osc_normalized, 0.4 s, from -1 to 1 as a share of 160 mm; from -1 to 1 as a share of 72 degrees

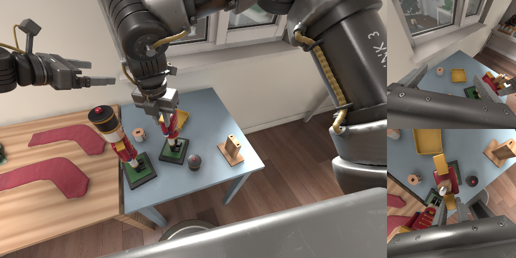R 452 17 254, 4 -2 -100, -43 -90 0, 21. L 593 184 362, 62 -63 -48, -74 -67 -8, 110. Base. Camera 125 -15 609, 61 -13 -78, -20 -98 0

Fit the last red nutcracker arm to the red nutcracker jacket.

[0.001, 0.001, -0.032, 0.000, 0.000, 0.000, 1.00, 0.000, 0.000, 0.000, 0.000, 0.000, 0.000, -1.00, 0.000, 0.000, 0.000]
